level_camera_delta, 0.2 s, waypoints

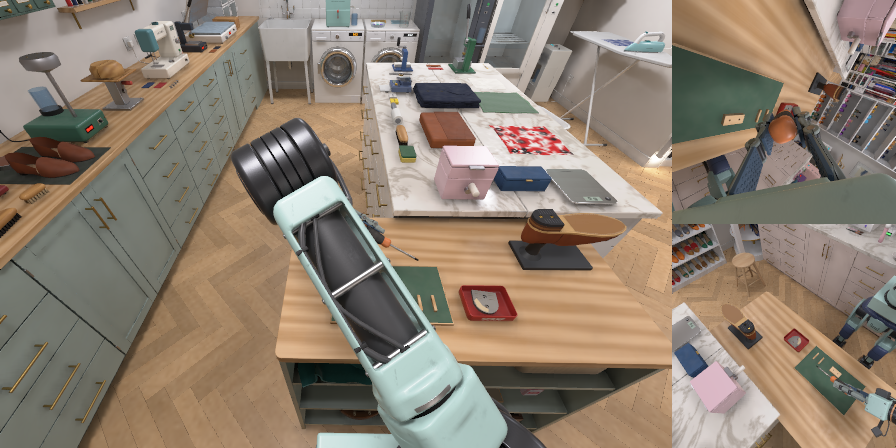R 98 573 550, 80 60 3, 46 -65 60, 32. Base. Camera 765, 0 69 72, 100 0 0

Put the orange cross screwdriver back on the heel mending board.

R490547496460477481468 B500500500
